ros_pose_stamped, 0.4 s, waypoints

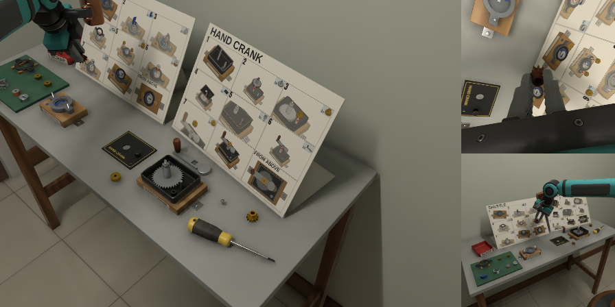R 464 531 1008, 28 30 -91, 46 80 40, 15. Base. Camera 346 -488 1602, 34 62 -71, 88 -48 0
pose: {position: {x: 0.4644, y: 0.5309, z: 1.0085}, orientation: {x: 0.262, y: 0.943, z: 0.184, w: 0.096}}
gripper: {position: 0.0147}
base: {forward: 0.0000, left: 0.0000, turn_left: 0.000}

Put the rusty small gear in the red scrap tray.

pose: {position: {x: 0.4594, y: 0.7052, z: 0.9839}, orientation: {x: 0.115, y: 0.964, z: 0.194, w: 0.140}}
gripper: {position: 0.0000}
base: {forward: -0.0001, left: 0.0002, turn_left: 0.000}
